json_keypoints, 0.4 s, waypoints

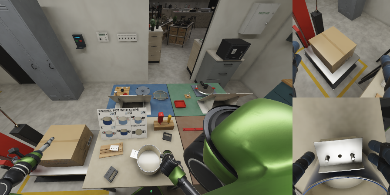R 210 -254 978, -1 3 -100, -71 71 2, 87, tips 0 -53 145, 12 51 146, -12 51 146. L 561 366 1265, 82 22 -53, 25 -97 0, 126, tips 0 75 145, 12 -74 147, -12 -74 147. Base. Camera 101 -40 1848, 61 -35 -71, -50 -87 0
{"right": {"points": [211.1, -257.7, 1098.0, 248.3, -292.0, 976.7, 172.4, -216.5, 979.3], "thumb": [0.0, -53.0, 145.3], "index": [11.5, 51.0, 146.3], "middle": [-11.5, 51.3, 146.3]}, "left": {"points": [462.4, 340.5, 1328.9, 579.5, 295.8, 1265.4, 542.3, 437.1, 1265.4], "thumb": [0.0, 75.2, 145.4], "index": [11.5, -74.1, 146.5], "middle": [-11.5, -74.1, 146.5]}, "base": [0.0, 0.0, 0.000]}

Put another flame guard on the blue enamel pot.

{"right": {"points": [211.1, -258.5, 1148.0, 248.5, -293.1, 1026.7, 172.0, -217.0, 1029.4], "thumb": [0.0, -53.1, 145.3], "index": [11.5, 51.8, 146.2], "middle": [-11.5, 52.0, 146.2]}, "left": {"points": [462.3, 340.6, 1329.0, 579.4, 295.8, 1265.5, 542.2, 437.1, 1265.4]}, "base": [0.1, -0.1, -0.001]}
